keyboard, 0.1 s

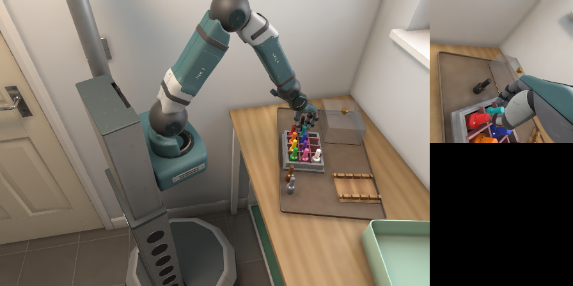R 322 815 891, -1 100 -9, 89 5 45, 22, tips 15 28 125, 21 65 126, 4 66 125. Base. Camera 908, -2 71 70, 100 2 0

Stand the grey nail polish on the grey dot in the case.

> r5 s1 z3 thumb 0 -2 0 index 0 3 0 middle 0 3 0
